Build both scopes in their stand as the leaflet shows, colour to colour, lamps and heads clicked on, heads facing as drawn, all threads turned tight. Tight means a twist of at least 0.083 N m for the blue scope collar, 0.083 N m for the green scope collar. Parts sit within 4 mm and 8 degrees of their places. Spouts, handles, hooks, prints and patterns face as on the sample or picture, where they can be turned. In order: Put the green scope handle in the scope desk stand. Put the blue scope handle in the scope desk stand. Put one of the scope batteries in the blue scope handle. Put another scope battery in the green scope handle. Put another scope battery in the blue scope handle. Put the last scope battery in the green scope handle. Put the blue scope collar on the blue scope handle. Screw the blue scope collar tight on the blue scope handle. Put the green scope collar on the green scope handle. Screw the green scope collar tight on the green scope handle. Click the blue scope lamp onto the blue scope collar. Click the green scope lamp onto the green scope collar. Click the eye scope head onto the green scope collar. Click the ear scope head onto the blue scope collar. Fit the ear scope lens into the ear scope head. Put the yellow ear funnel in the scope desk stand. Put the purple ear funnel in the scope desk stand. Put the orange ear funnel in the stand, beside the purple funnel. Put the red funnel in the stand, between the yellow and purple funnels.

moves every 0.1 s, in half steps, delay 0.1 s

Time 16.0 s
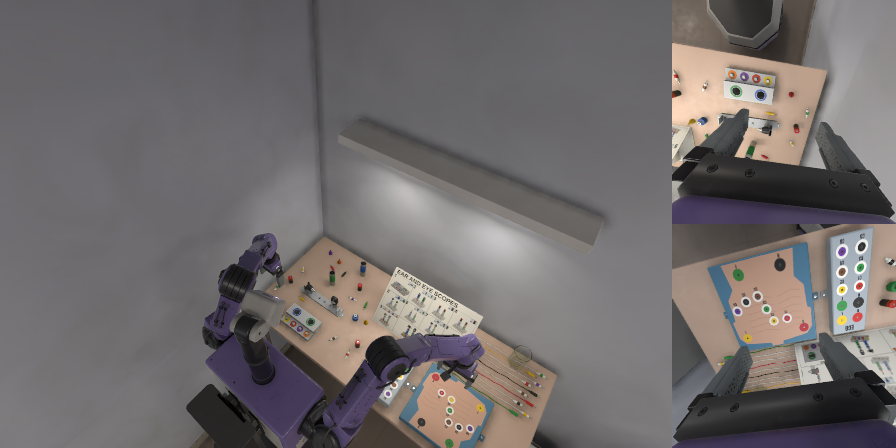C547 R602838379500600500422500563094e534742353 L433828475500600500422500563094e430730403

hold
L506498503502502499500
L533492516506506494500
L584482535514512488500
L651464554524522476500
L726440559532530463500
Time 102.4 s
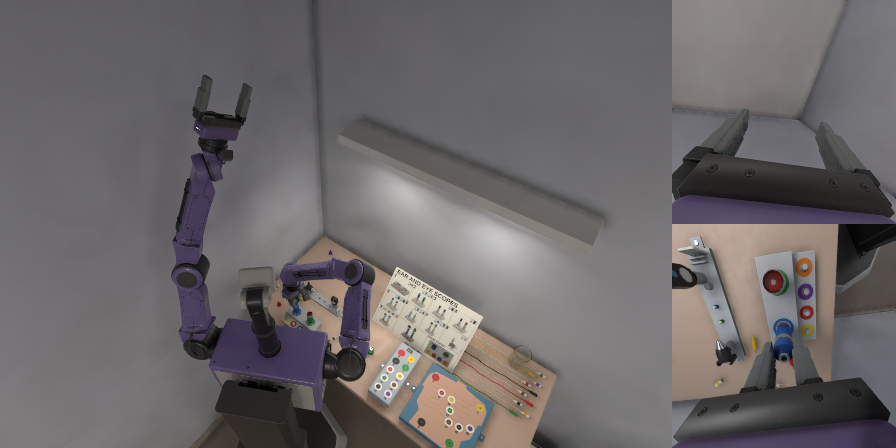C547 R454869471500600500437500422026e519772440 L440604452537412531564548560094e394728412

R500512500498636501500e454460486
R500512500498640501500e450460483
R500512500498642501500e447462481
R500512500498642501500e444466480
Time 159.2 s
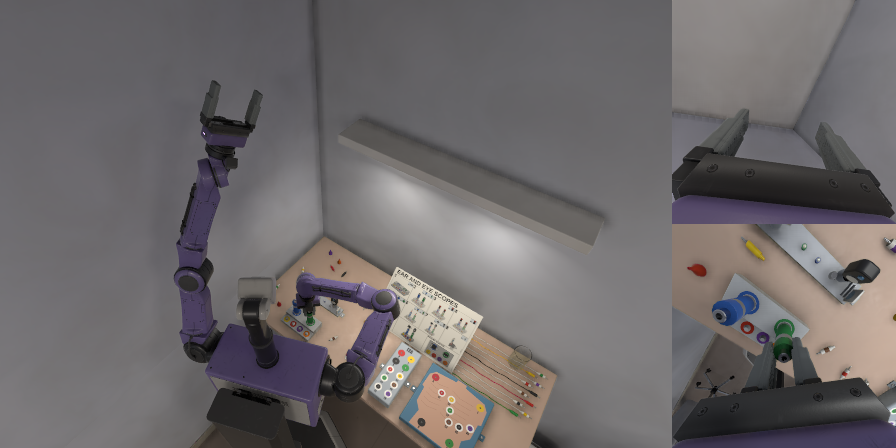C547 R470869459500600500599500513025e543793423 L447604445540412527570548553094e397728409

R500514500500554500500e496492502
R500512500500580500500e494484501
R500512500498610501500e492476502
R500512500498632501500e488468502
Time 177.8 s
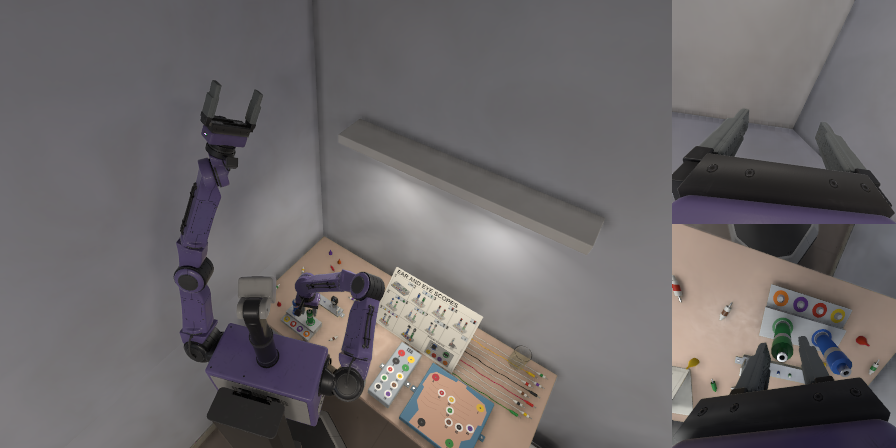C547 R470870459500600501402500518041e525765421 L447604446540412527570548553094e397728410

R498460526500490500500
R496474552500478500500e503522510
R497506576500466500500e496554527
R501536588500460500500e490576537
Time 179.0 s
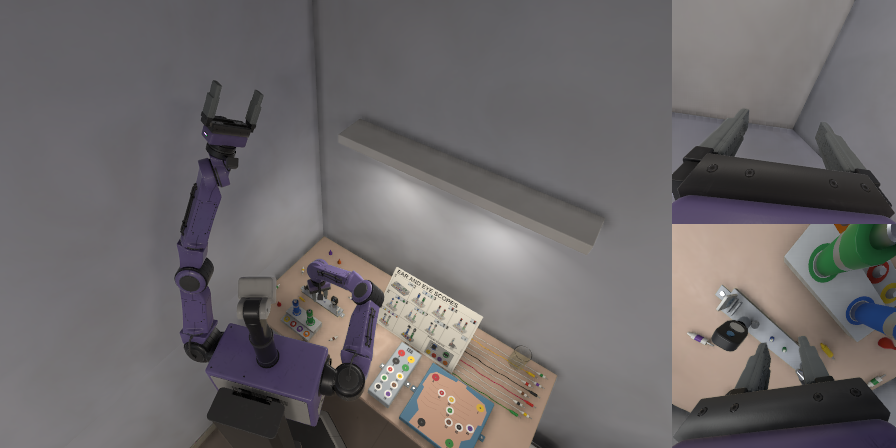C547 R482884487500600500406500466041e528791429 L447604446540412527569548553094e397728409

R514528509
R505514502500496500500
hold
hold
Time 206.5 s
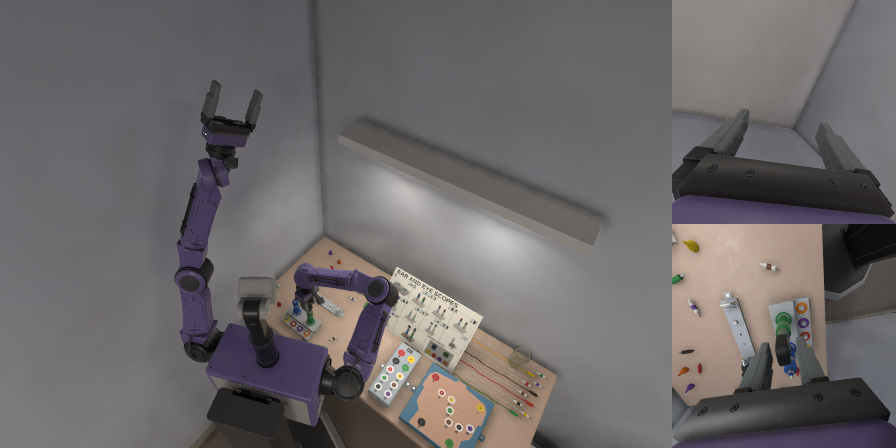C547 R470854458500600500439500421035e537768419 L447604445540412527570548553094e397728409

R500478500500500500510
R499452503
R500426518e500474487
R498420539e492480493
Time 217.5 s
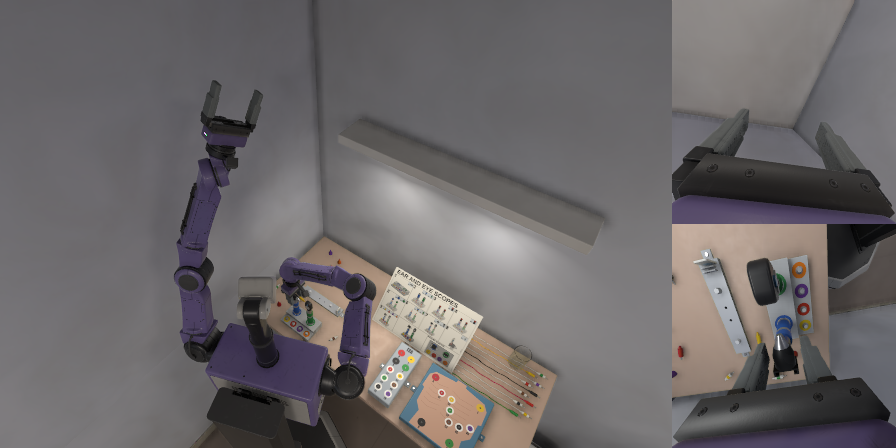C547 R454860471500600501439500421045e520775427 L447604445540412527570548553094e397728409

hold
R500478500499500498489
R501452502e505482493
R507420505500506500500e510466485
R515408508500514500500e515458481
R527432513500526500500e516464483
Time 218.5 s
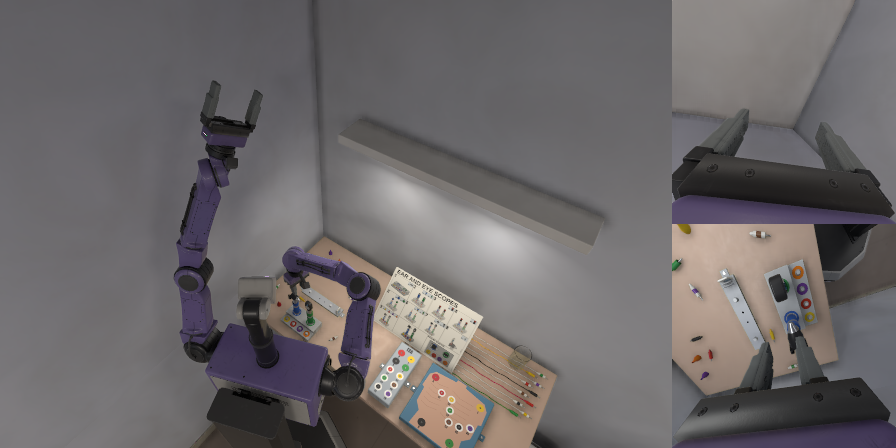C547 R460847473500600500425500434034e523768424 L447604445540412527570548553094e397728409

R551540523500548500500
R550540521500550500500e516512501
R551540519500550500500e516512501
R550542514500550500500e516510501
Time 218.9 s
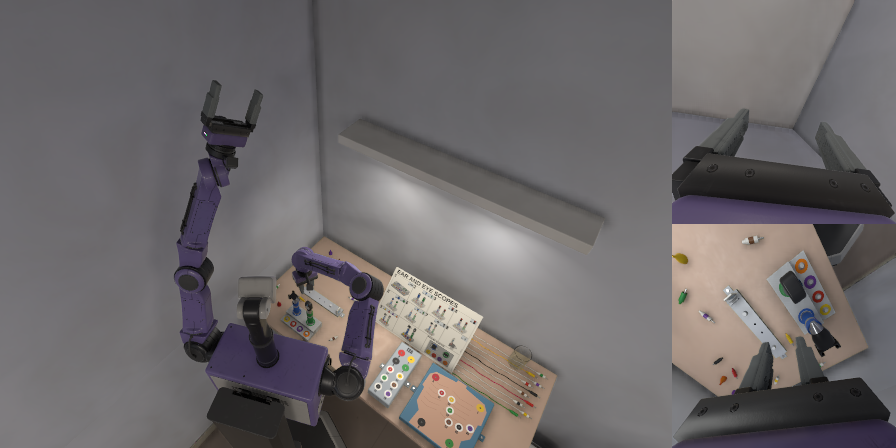C547 R468853477500600500410500457034e525769423 L447604446540412527570548553094e397728409

R551542511500548500500e515506499
R551542507500548500500e517506498
R551540502500548500500e517504498
R552540500500550500500e518502495
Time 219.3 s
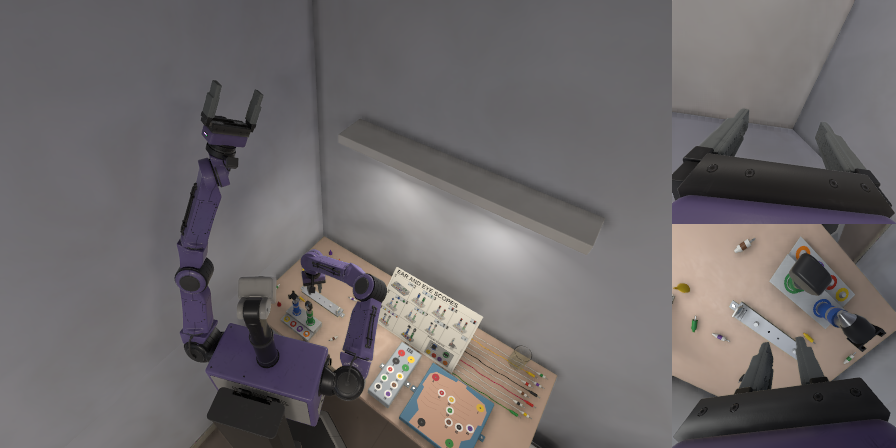C547 R476860480500600500401500483034e528770423 L447604446540412527570548553094e397728409

R552540495500550500500e518502495
R553540493499550498500e518500495
R553540488499548498500e520500494
R553540485502548499500
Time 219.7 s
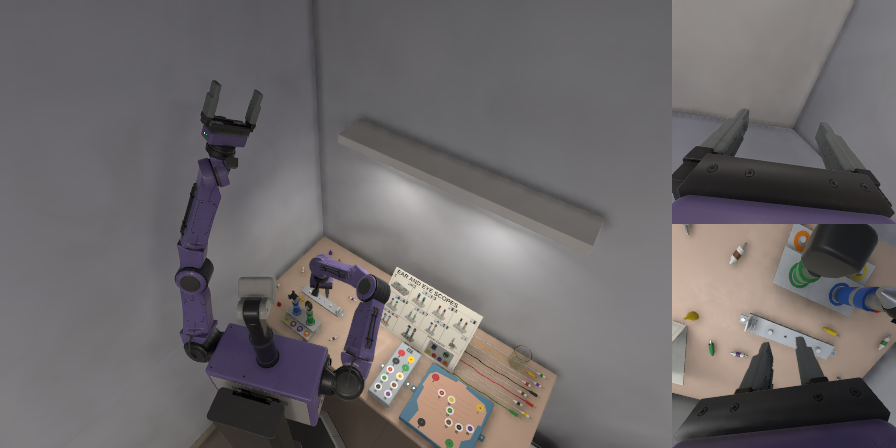C547 R484867479500600500401500511034e531771423 L447604446540412527569548553094e398728409

R551542482500548500500
R551542482500550500500
R551540482500548500500
R548538484500544500500
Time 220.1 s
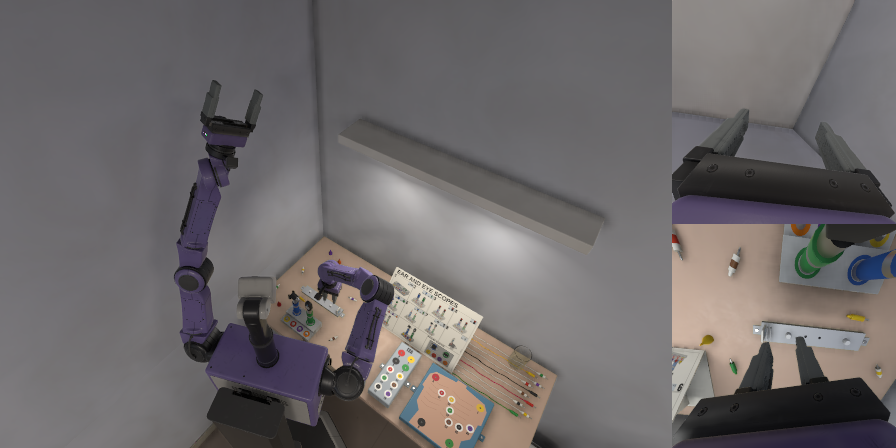C547 R493873477500600500408500538034e534770421 L447604445540412527570548553094e397728409

R542538485500538500500e514506497
R530536489500528500500
R519534492500518500500
R509524495
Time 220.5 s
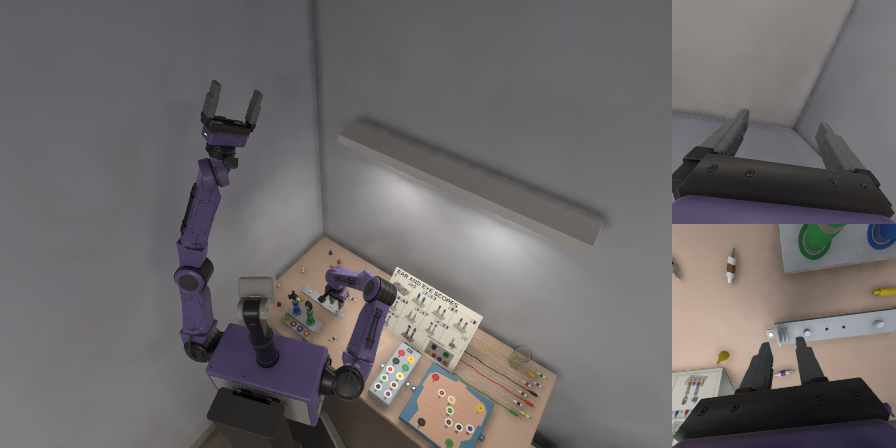C547 R500880474500600500419500558034e536771421 L447604445540412527570548553094e397728409

hold
hold
R500502500
hold
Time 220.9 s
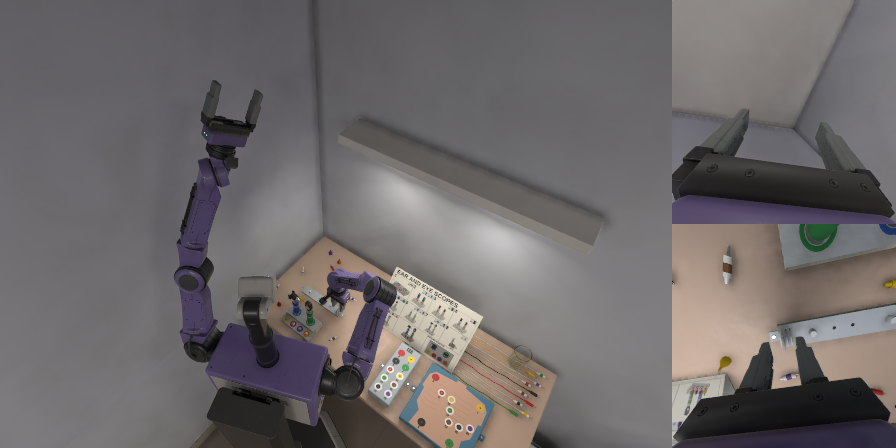C547 R501883474500600500421500561034e536772421 L447604446540412527570548553094e397728409

hold
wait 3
R500512500
R500526500
R500530500
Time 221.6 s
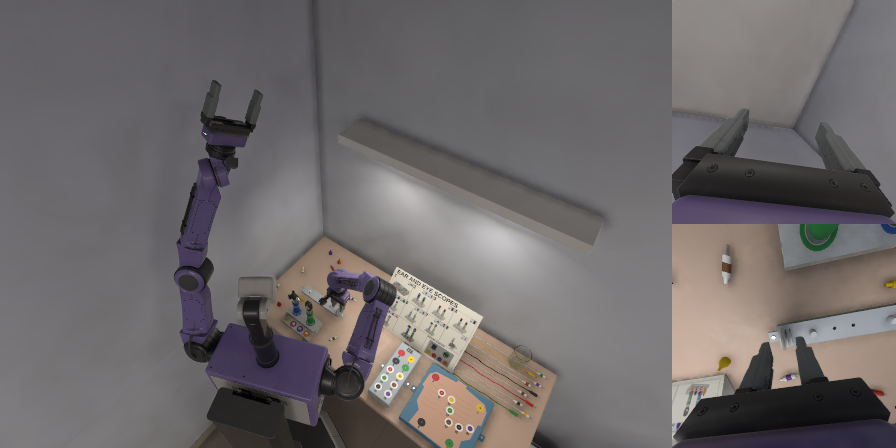C547 R501884474500600500421500561034e536772421 L447604445540412527570548553094e397728409

R500524500
R500514500
hold
hold
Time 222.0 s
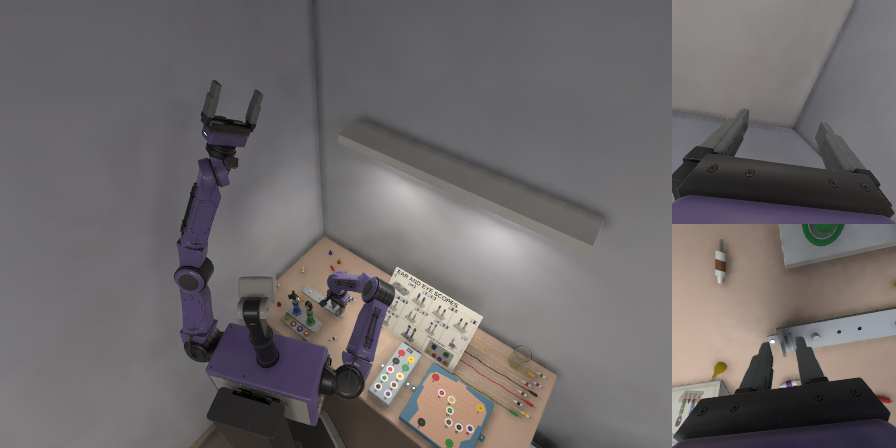C547 R501888474500600500421500561034e535775423 L447604446540412527570548553094e397728409

hold
hold
R500500500500500500466
hold
hold
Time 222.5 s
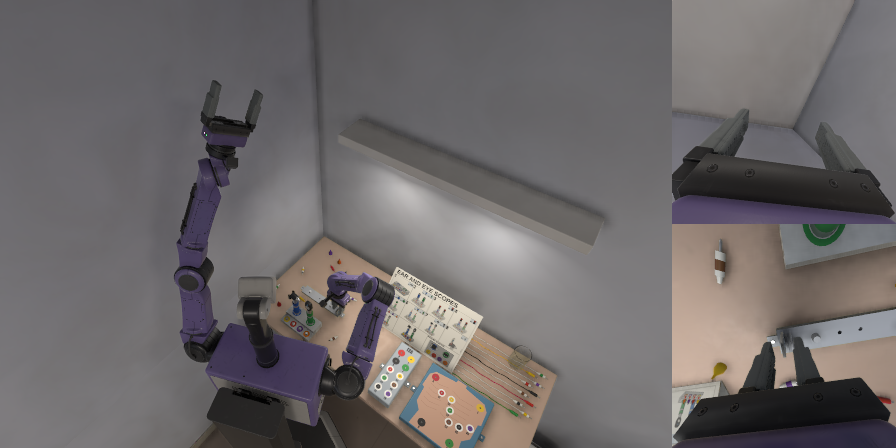C547 R501888474500600500421500561013e535775423 L447604446540412527570548553094e397728409

hold
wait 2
R500476500
R497450499e509470484
R482414500e504452478
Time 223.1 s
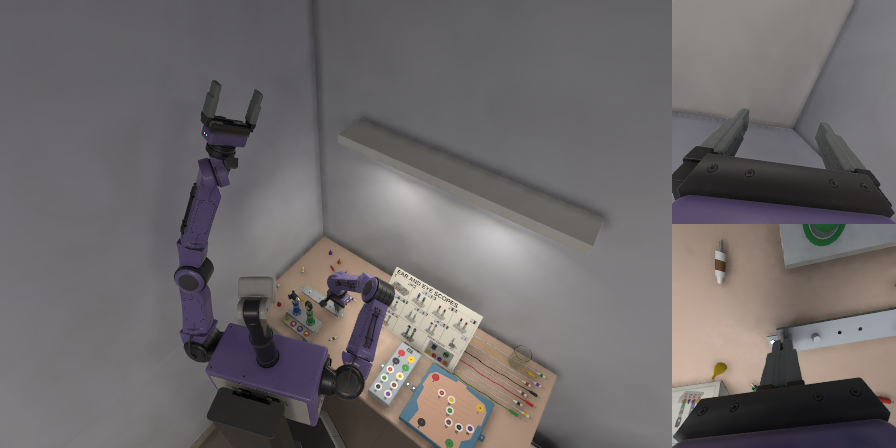C547 R501887474500600500421500561002e535775423 L447604446540412527570548553094e397728409

R462392500e493442474
R432386500e474440480
R407392499e455446488
R389402500e441456495
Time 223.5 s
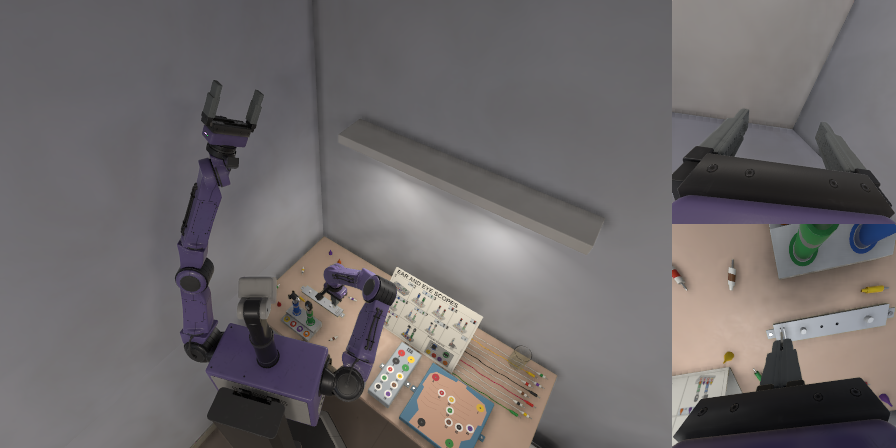C547 R496872474500600500421500561002e534766419 L447604446540412527569548553094e398728409

R380410500e434464499
R376414500e429470499
R376414500e428474500
R377414499e425480499
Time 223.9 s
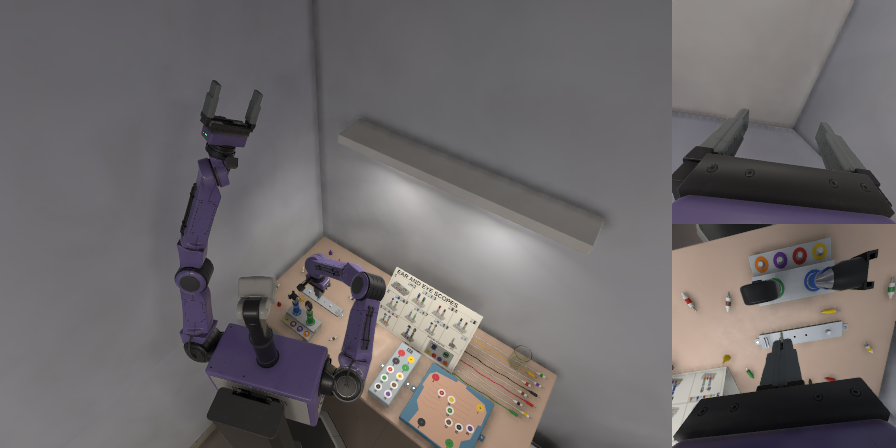C547 R475854474500600500421500561002e521758418 L447604446540412527569548553094e398728409

R378418501e422486498
R387440501e426496501
R405466500e433506506
R436498500e455512508
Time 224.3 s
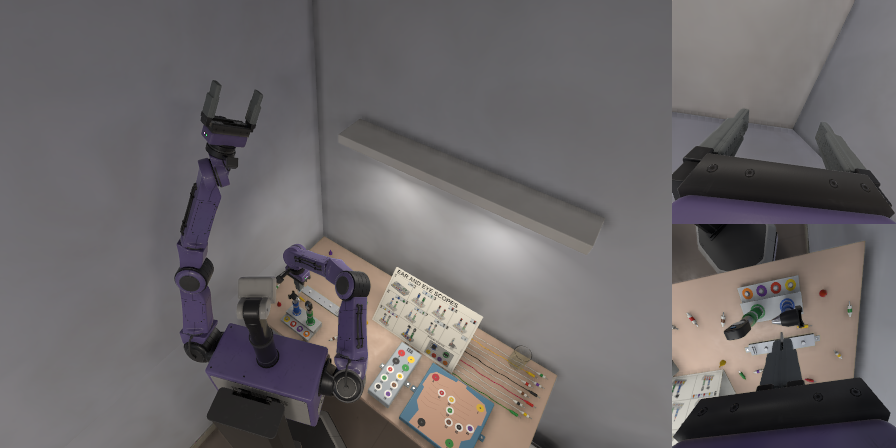C547 R458843474500600500421500561002e512756418 L447604446540412527570548553094e398728409

R466520500e473516510
R488524499
hold
hold
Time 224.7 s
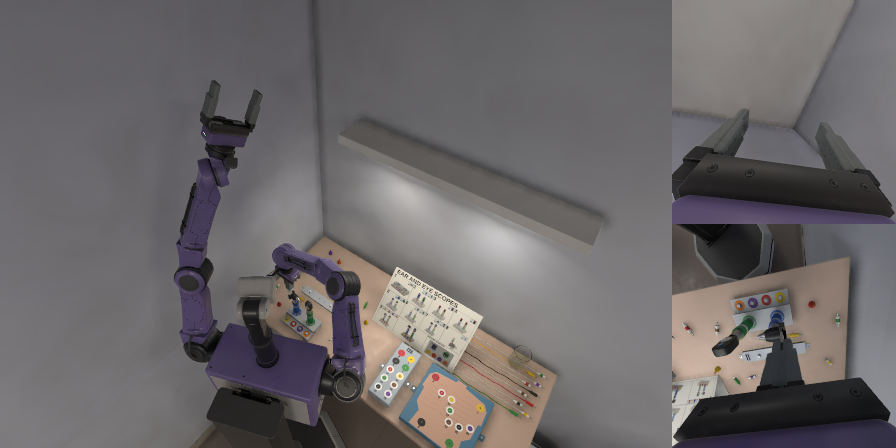C547 R450844474500600500421500561002e506758419 L447604446540412527570548553094e397728409

hold
hold
hold
hold
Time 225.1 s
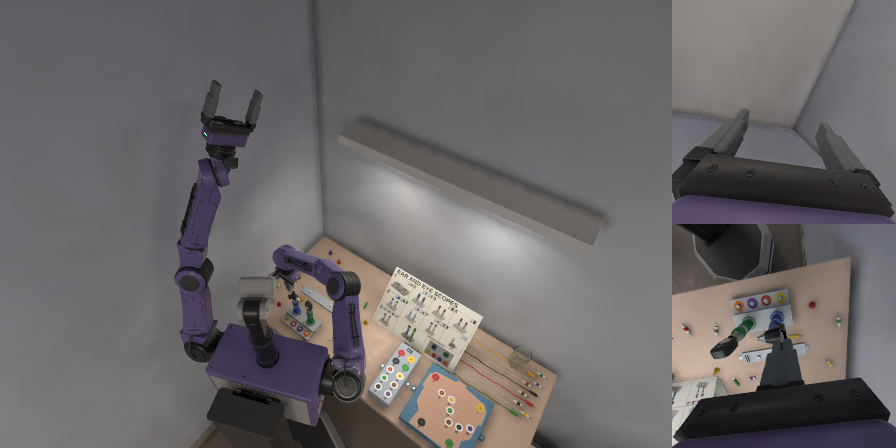C547 R450845474500600500421500561002e506759419 L447604445540412527570548553094e397728409

hold
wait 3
R501504502502500499500
R501508502
R501512502504500498500
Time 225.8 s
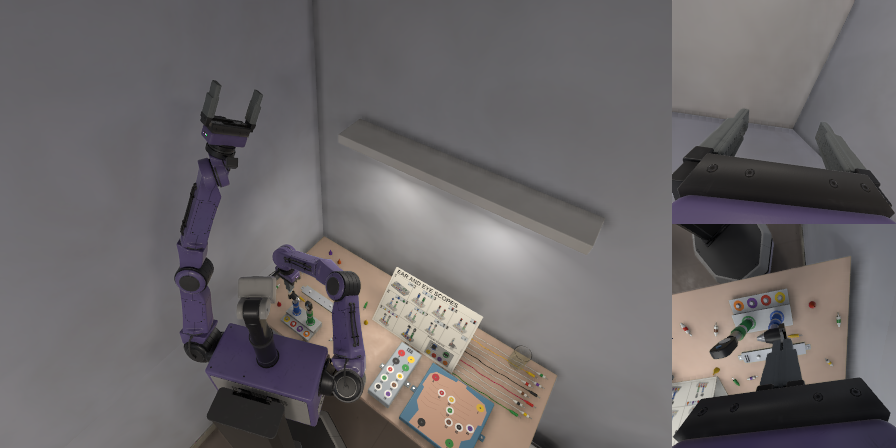C547 R450845474500600500421500561002e506759419 L447604446540412527570548553094e397728409

R501512502
R500512500
R500512500
R500514500
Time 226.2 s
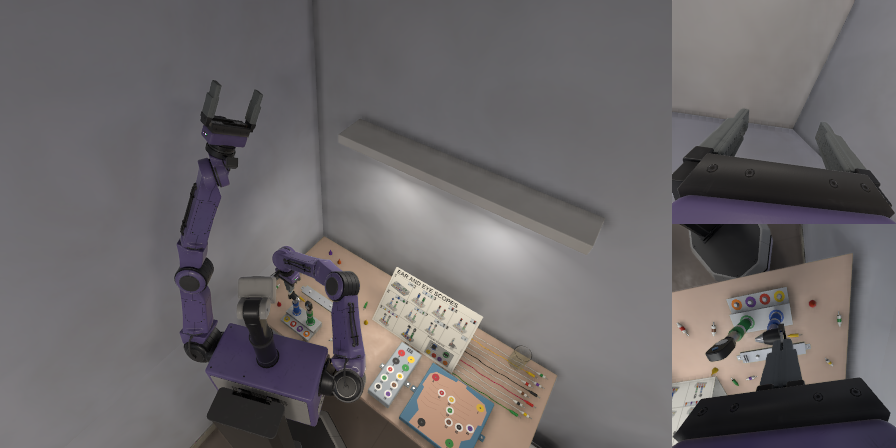C547 R450847474501600501421500561002e505759420 L447604446540412527570548553094e397728409

R500514500
R502514499
R500514500
R500514500
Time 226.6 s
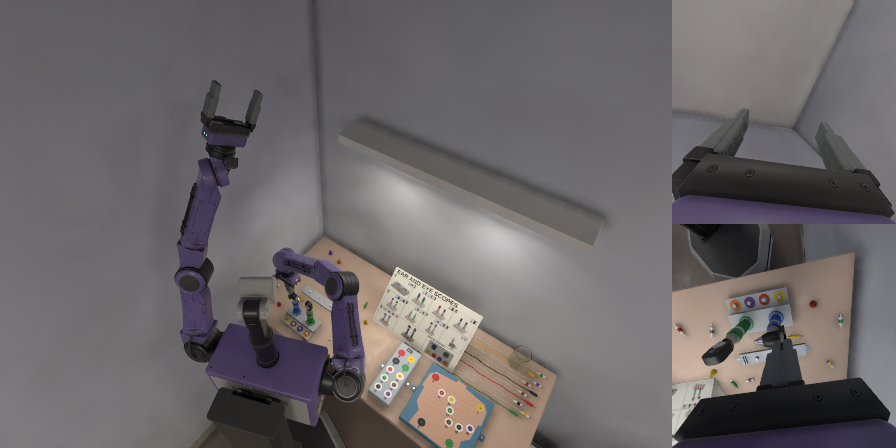C547 R450849474501600502421500561002e505760420 L447604445540412527570548553094e397728409

R500514500
R500514500
R500514500
R500514500
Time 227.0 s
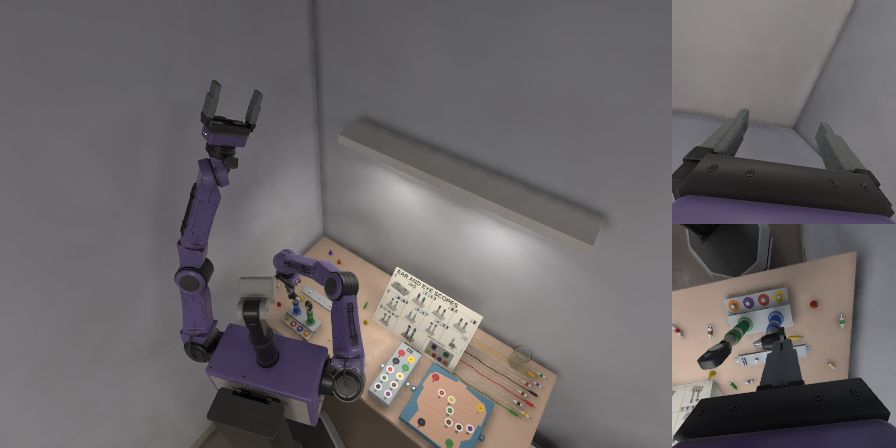C547 R450851474501600502421500561002e504761421 L447604445540412527570548553094e397728409

R500514500
hold
hold
hold
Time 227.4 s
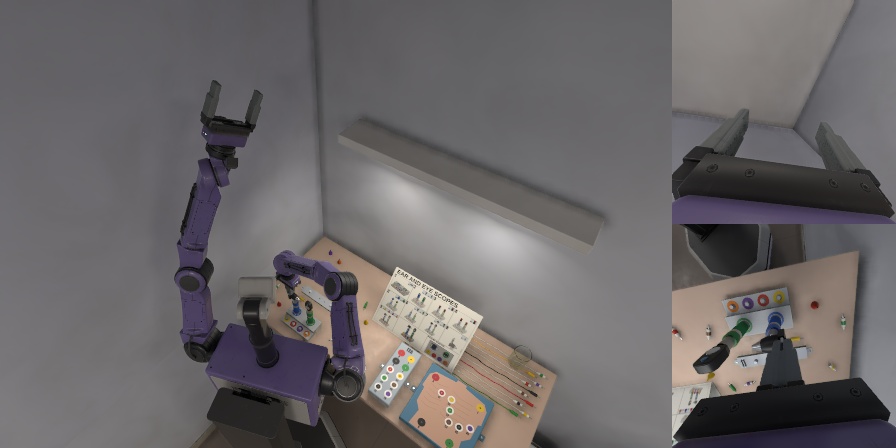C547 R450853474501600501421500561002e504761421 L447604445540412527570548553094e397728409

hold
R500500500500500500515
hold
hold
R500500500
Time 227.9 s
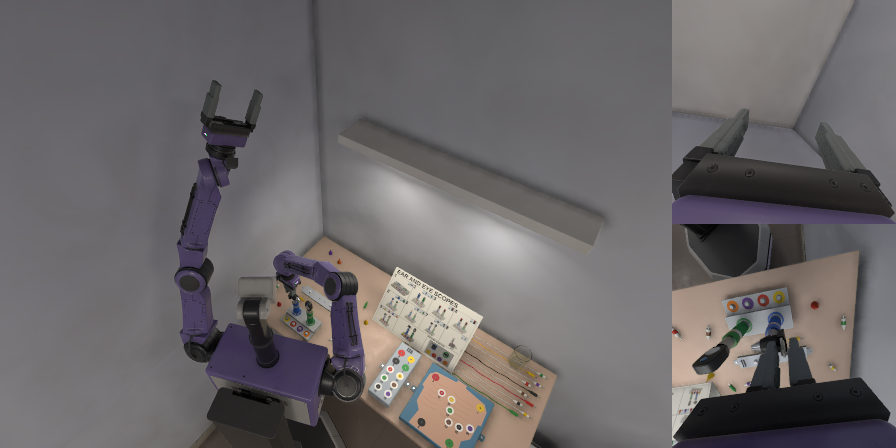C547 R450853474501600501421500561017e504762421 L447604445540412527570548553094e397728409

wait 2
R500478500500500500503
R508458498e514484493
R540456495495490503500e547482491
R577476487491478505500e580488494
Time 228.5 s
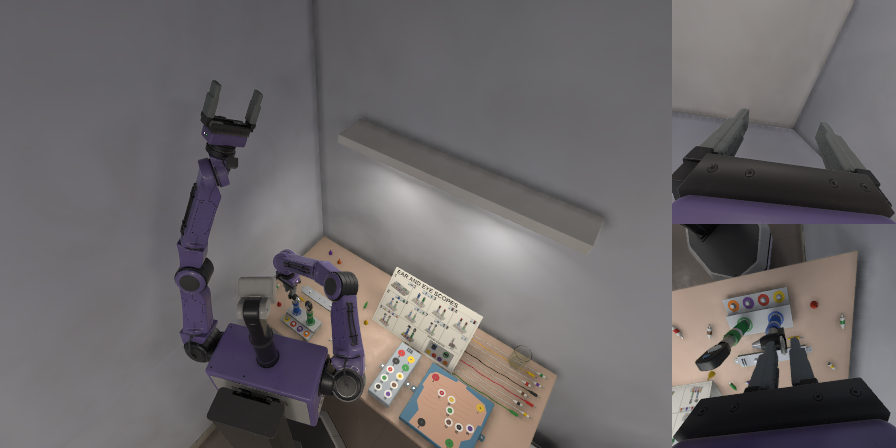C547 R450851475501600502421500561020e504760420 L447604446540412527570548553094e397728409

R609508483488470507500e603502498
R624536482486466507500e611518500
R628554482484466508500e608532499
R628560480483464507500e605540497
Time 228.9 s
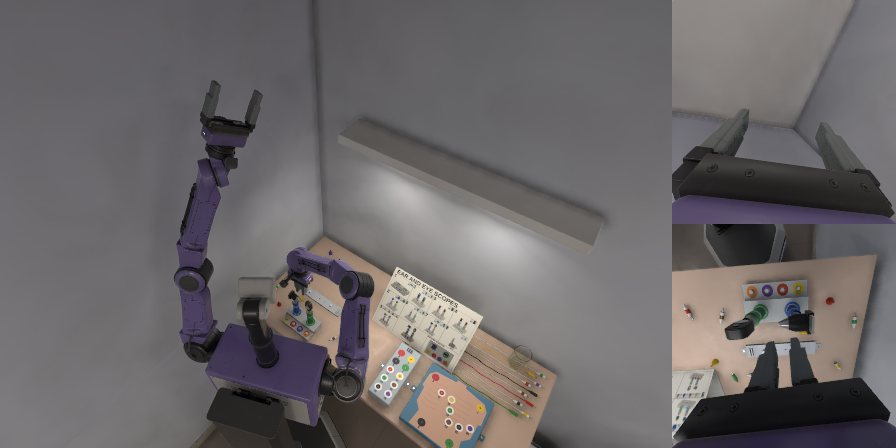C547 R465850472498600496413500549020e519760420 L447604445540412527570548553094e397728409

R627562478483464507500e596546494
R628562478484464504500e590548491
R631562478484464504500e582550488
R631564478484464504500e574550486
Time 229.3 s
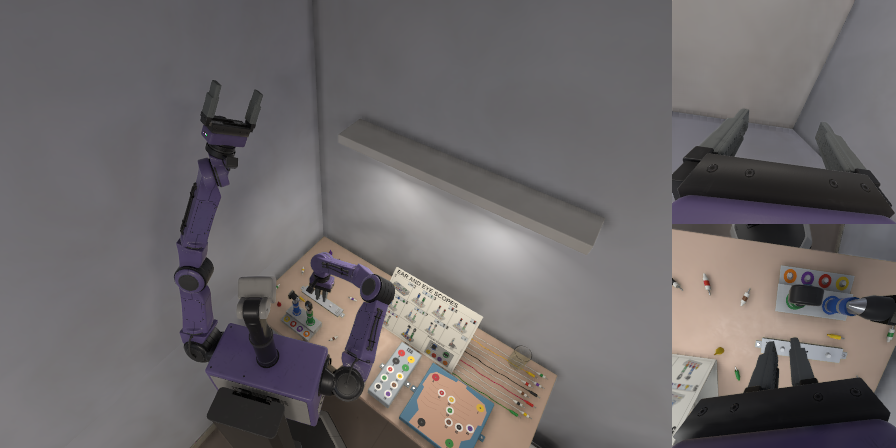C547 R488861469496599485404500528020e539769419 L447604445540412527570548553094e397728409

R632564480483464502500e567552485
R631564478483466502500e558552485
R631562478484464499500e552552486
R629562479484466499500
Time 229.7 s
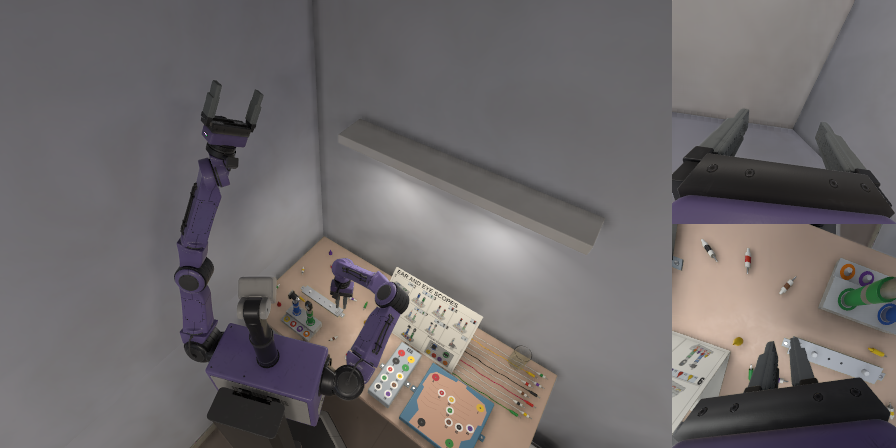C547 R507870466497597476401500511020e547775417 L447604446540412527570548553094e397728409

R619558480486468499500
R603554484487472498500
R573546489490480498500
R546538494
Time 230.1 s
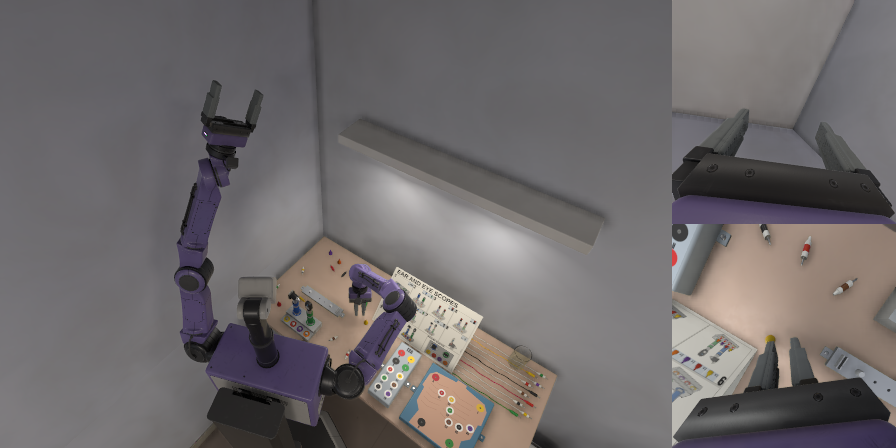C547 R527880463502595468400500493020e553783415 L447604445540412527569548553094e397728409

R523526497497494499500
hold
hold
hold
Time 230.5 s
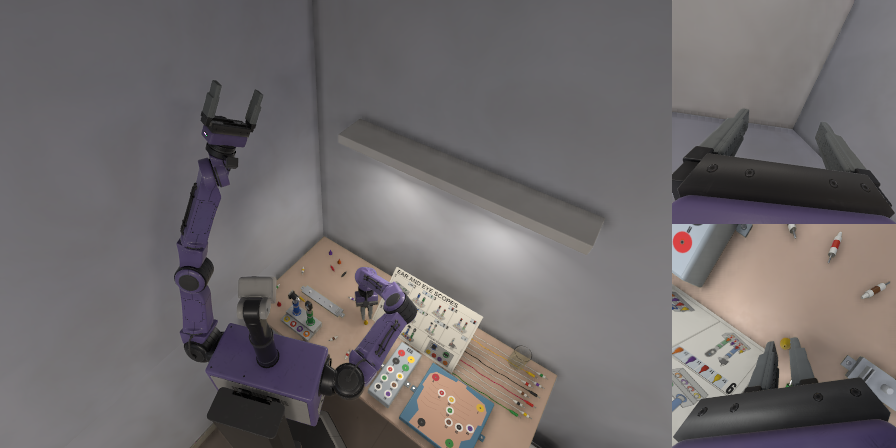C547 R533885462504594466401500487020e554786415 L447604446540412527570548553094e397728409

hold
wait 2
R497518499
R497534499e498526505
R499540498
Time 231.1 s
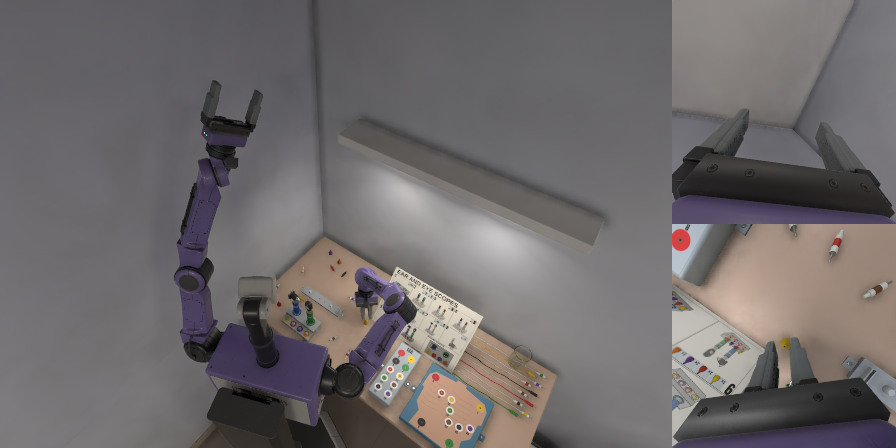C547 R533887462504594466401500487020e553788416 L447604445540412527570548553094e397728409

R500532500
R500520500
hold
hold
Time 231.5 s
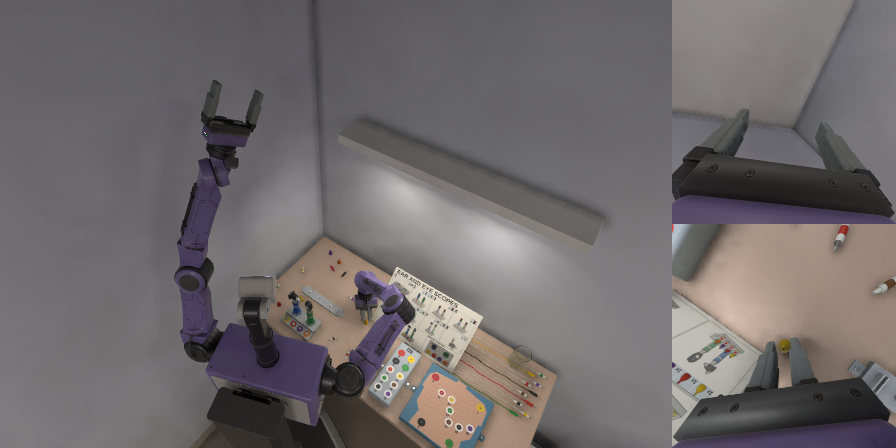C547 R533891462504594466401500487020e553791417 L447604446540412527570548553094e397728409

hold
hold
hold
R502500499500500500497
R500500500500500500496
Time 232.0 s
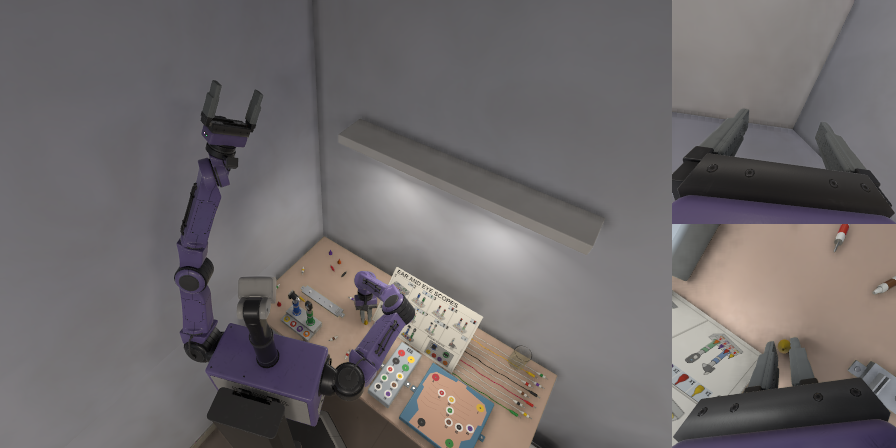C547 R532891462505594466401500487020e553791417 L447604446540412527570548553094e397728409

R500500500500500500497
hold
R500500500500500500497
hold
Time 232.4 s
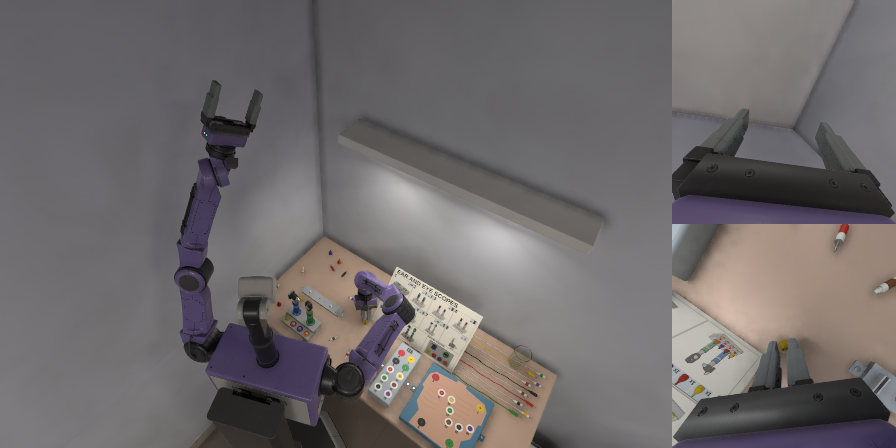C547 R533891462504594466401500487011e553791417 L447604446540412527570548553094e397728409

R500500500500500500497
hold
R500500500500500500497
hold
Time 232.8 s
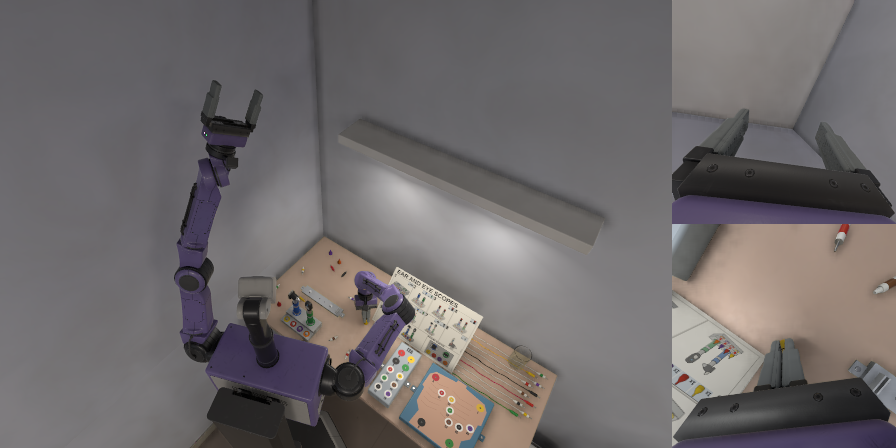C547 R533892462504594466401500487003e553791417 L447604446540412527570548553094e397728409

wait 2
R494480497500498500500
R482460491500494500508
R447452481500484500500
R413458469500474500500e480462506
